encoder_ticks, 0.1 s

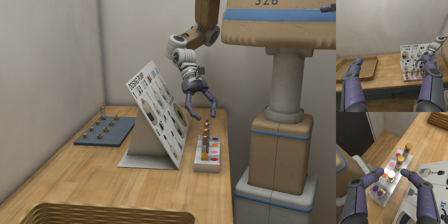R joints -47 13 23 128 -62 -19 100, 176 -219 994, 49 55 -68, 75 -67 0, 35, tips 0 -25 146, 0 26 147. L joints 9 62 -3 141 -38 14 163, 310 132 1329, 29 -95 -15, -96 -29 -3, 126, tips 0 75 146, 0 -74 147. Torso joints 720. Base. Camera 1201 169 1354, -85 -43 -30, -45 89 -1
1508,2194,2308,3510,1343,1832,3191,35,0,-25,146,0,26,147,2150,2748,2013,3649,1611,2206,3902,126,0,75,146,0,-74,147,720,0,0,2048

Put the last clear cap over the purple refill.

1517,2255,2349,3560,1317,1895,3291,33,0,-24,146,0,24,147,2150,2748,2012,3649,1611,2206,3902,126,0,75,146,0,-74,147,720,0,0,2048
